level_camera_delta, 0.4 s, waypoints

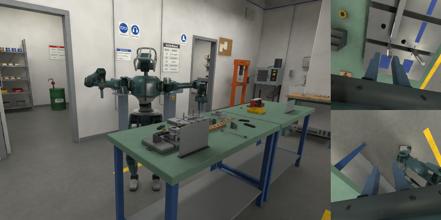R -535 279 1621, 0 100 0, -30 0 95, 26. L 335 386 1704, 1 100 -1, -65 1 76, 24. Base. Camera 502, 1 23 97, 100 -3 0

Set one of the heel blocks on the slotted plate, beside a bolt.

R500500500 L567497442492505494527 B500500500
